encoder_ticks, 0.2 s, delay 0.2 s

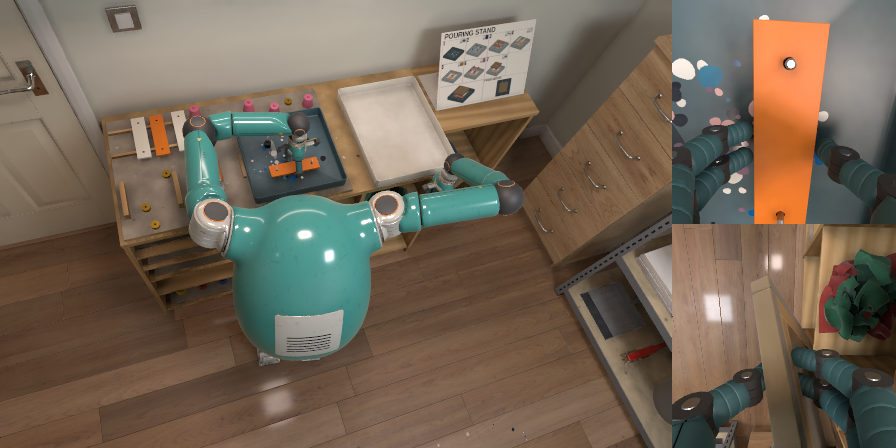R joints 107 119 -124 114 92 -51 -3, 302 -528 -14, 1 0 -100, 96 27 1, 9, tips 0 -13 144, 12 13 145, -12 12 146. L joints 101 33 -75 101 -96 88 -79, 425 -21 47, 0 1 -100, -98 -20 0, 49, tips 0 33 145, 12 -33 147, -12 -33 147. Torso joints 423. Base. Camera -519 127 1476, 44 -17 -88, -12 -98 13
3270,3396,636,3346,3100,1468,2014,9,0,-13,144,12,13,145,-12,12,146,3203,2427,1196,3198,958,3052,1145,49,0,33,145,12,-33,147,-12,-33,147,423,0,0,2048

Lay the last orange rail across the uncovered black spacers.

3270,3398,637,3348,3097,1468,2017,0,0,6,135,12,-6,137,-12,-2,139,3208,2432,1202,3200,966,3058,1145,53,0,35,145,12,-35,147,-12,-35,147,423,0,0,2048
